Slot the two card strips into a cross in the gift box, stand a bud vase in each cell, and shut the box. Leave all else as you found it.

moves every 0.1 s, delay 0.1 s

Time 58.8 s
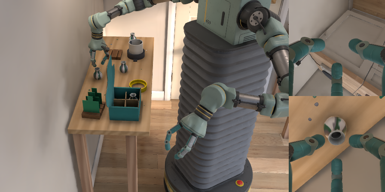C536 R438735651492600496402492480040t500472647i524514646m476514647e496665698 L529709456444573461561569539040t500528646i524486646m476486646e633668473

R500512500
R500518500
R500518499t500505500i497498500m504498500
R500516500i496498500
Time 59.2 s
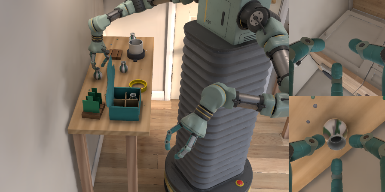C536 R437740650493600496402492480040t500472647i524514646m476514647e496667697 L529709456444573460561569539040t500528646i524486646m476486646e633668473

R500513500t500505500i496498500m504498500
R501508500t500505500i496498500m504497500
Rt500505500i496498500m504497500
Rt500505500i496497500m504497500
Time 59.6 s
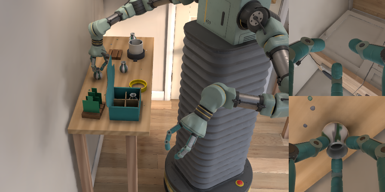C536 R437745650493600496402492480028t500479647i520512646m481511647e496669695 L529709456444573461561569539040t500528646i524486646m476486646e633668473

Rt500501499i500499499m502499499
Rt500504498i496497498m506497497
R501498500t500508496i491495496m510494495
R504491499t500510496i489494495m511493494
R510484497500498500500
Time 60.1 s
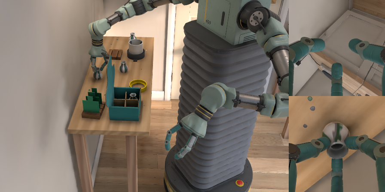C536 R437745650492600496402492480025t500480647i519511646m482511646e496669695 L529709456444573460561569539040t500528646i524486646m476486646e633668473

R523479493501495500500
R538478488501491500500m510493495
R550477483500489500500
R555477479500487499500
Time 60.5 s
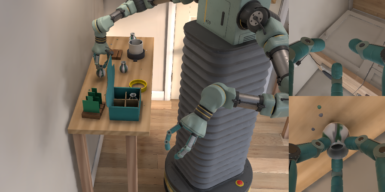C536 R444738648492600496404492475024t500481646i518510646m483510646e498666700 L529709456444573460561569539040t500528646i524486646m476486646e633668473

R555477475500486499500
R553477471500486499500
R549477466500487499500
R546477461500487499500
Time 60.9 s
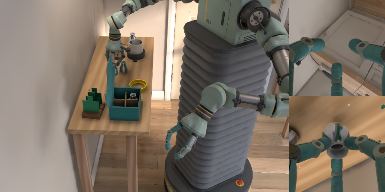C536 R464730639493600495409492458024t500481646i518510646m483510646e499663705 L529709456444573460561569539040t500528646i524486646m476486646e633668473

R541478455500486499500
R536480451500486500500
R529483446500487500500
R525485443500487499500
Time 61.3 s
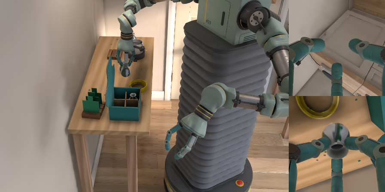C536 R480722623494600494418492443024t500481646i518510646m483510646e494663696 L529709456444573460561569539040t500528646i524486646m476486646e633669473

R520488441501488499500i489495495e479508438
R515491439500488500500
R510496438500488500500
R506500438500488500500
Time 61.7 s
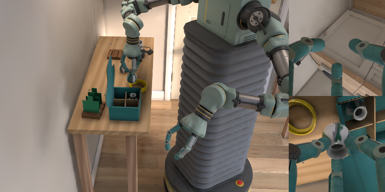C536 R488718601496600494428493431024t500481646i518511646m482510646e486665674 L529709455444573461561569539040t500528646i524486646m476486646e633669473

R502505441500488500500
R499509446500489500500
R497509458499491500500e507515457
R498507472499494500500
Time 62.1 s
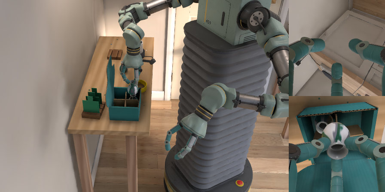C536 R489720578497600494440494421024t500481646i518511646m482510646e484668651 L529709455444573461561569539040t500528646i524486646m476486646e633668473

R499504487
hold
R500499501
hold
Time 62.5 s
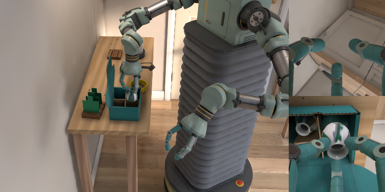C536 R488722570498600494444494417024t500481646i518511646m482510646e486671644 L529709455444573461561569539040t500528646i524486646m476486646e633668473

hold
hold
hold
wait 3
R501506503500499500500
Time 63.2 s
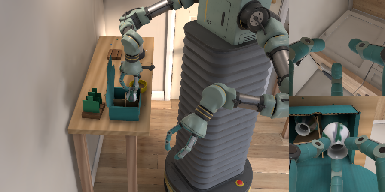C536 R488722570498600493444493418024t500481646i518511646m482510646e486671644 L529709455444573461561569539040t500528646i524486646m476486646e633668473

R502515504500498499500
R502526504
R501532502
R501533501500500500500
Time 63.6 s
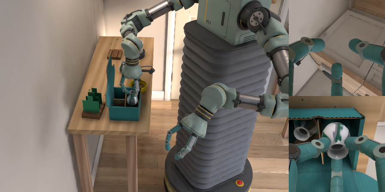C536 R488729571499600494445494417024t500481646i518511646m482510646e488675645 L529709455444573461561569539040t500528646i524486646m476486646e633668473

R501529501
R501523501
R501517502
R501513501
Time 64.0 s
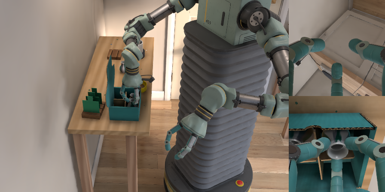C536 R489740571499600494445494417024t500481646i518511646m482510646e492682645 L529709455444573461561569539040t500528646i524486646m476486646e633668473

R500510502500500500500t500507497i492497497m507495497
R501506501t500502499i497499499m503498499
Rt500499500i501500500m499500500
Rt500498500i502501500m499501500
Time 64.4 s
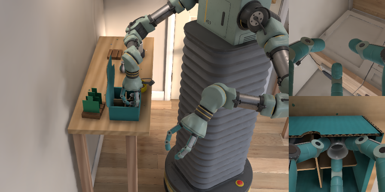C536 R489744571499600494445494417026t500480647i518511646m481510647e494684645 L529709455444573461561569539040t500528646i524486646m476486646e633668473

Rt500497500i503501500m498502500
R500499502i502501500
hold
Rt500498500m499500500
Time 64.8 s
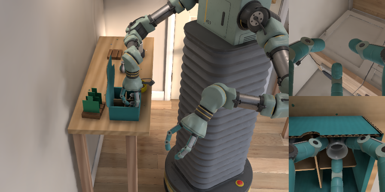C536 R489744571499600494445494417031t500477647i521512646m480512647e494684645 L529709455444573461561569539040t500528646i524486646m476486646e633668473

hold
hold
hold
R501491501
R501484502
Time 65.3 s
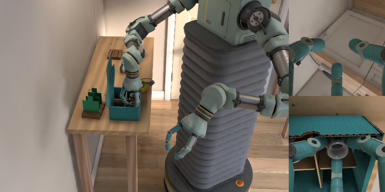C536 R489744571499600494445494417033t500475647i521512646m479512647e494684645 L529709455444573461561569539040t500528646i524486646m476486646e633668473

R501475507500503500500e493489503
R503471516501506500500t500497500i503502500m497502500
R503472533501513501500
R501478550500518503500
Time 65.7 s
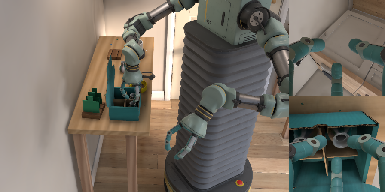C536 R489735574498600494441495419036t500474647i522513646m478513647e491681647 L529709455444573461561569539040t500528646i524486646m476486646e633668473

R497485561498521506500t500499500
R493488564495522509500
R490491564493521512500e512496569
R489493563492520515500e520499570
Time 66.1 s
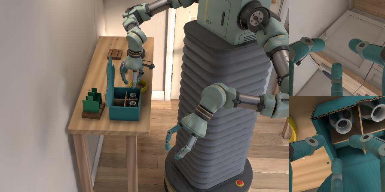C536 R487730596488599492423486438039t500472647i524514646m476514647e489675667 L529709456444573461561569539040t500528646i524486646m476486646e633668473

R488494563492519517500
R487494563492519517500
R487495563493518516500
R488496562495518514500
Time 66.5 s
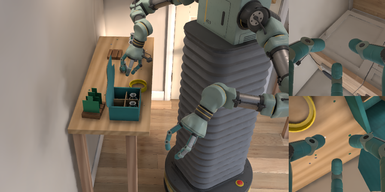C536 R481727619465593488415463462040t500472647i524514646m476514647e497673693 L529709455444573461561569539040t500528646i524486646m476486646e633668473

R488496562497518511500
R489495562499518507500
R489495562500518504500
R490494562500518502500
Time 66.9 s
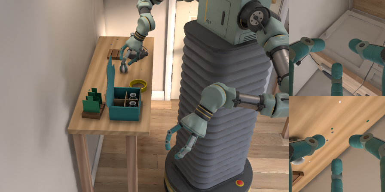C536 R476726642451587494414451483040t500472647i524514646m476514647e508665713 L529709456444573461561569539040t500528646i524486646m476486646e633668473

R492495563501518502500
R494494563501518501500
R496494563501518501500
R497494563500519501500
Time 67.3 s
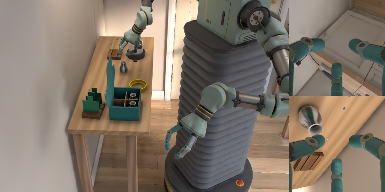C536 R473724666450586507414449503040t500472647i524514646m476514647e516651725 L529709456444573461561569539040t500528646i524486646m476486646e632668473

R499494563500519502500
R501495563500518501500
R502495563500518500500
R504495564499518498500
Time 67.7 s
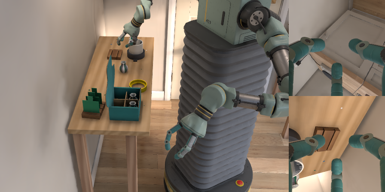C536 R472723690451585519418448524040t500472647i524514646m476514647e523635732 L529709456444573460561569539040t500528646i524486646m476486646e632668473

R506495564498519496500
R508496563496519493500e518469505
R509498563495519490500
R510500563493519489500
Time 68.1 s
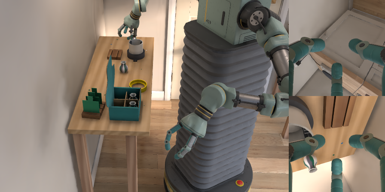C536 R474722714463589526423454545040t500472647i524514646m476514647e530621735 L529709456444573461561569539040t500528646i524486646m476486646e632669473

R512502563492520489500
R514505562492520491500
R514510560493520493500
R514514559494520496500
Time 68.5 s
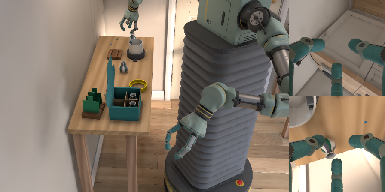C536 R479724737481595524432470567040t500472647i524514646m476514647e533614735 L529709456444573460561569539040t500528646i524486646m476486646e632669473

R514520554495520499500
R513524549497518501500
R510522537499514502500
R507516525500510502500
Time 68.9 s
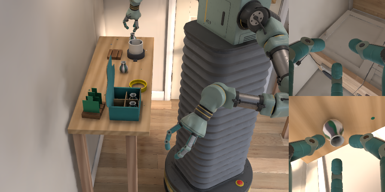C536 R483732757489597522451475583040t500472647i524514646m476514647e532617735 L529709456444573460561569539040t500528646i524486646m476486646e632669473

R504508512
R502502505501502501500
hold
hold
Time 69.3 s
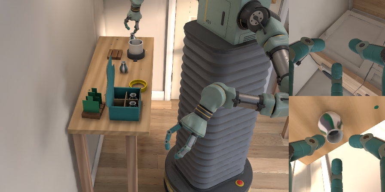C536 R484735762489597523457474586040t500472647i524514646m476514647e531622735 L529709456444573460561569539040t500528646i524486646m476486646e632669473

hold
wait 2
R502499499
R502499498
hold
